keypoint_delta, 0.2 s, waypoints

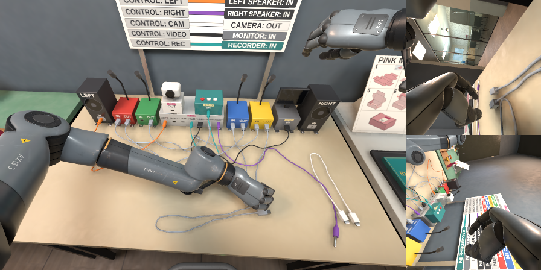R 268 206 427, 2 69 73, -93 -26 27, 11, tips 16 27 123, 25 65 125, 6 44 74, -13 41 67. L 179 536 214, 69 67 25, -54 25 81, 10, tips 17 -28 124, 25 -65 125, 6 -44 75, -13 -40 67. Base. Head 0 50. Camera 599, 0 77 64, 100 0 0

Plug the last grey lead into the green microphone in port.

R500499500495500502504502500t500500500i500500500m500500500r500500499 L506512497498502503503500495t500498500i500503500m500500500r500500500 B500500500
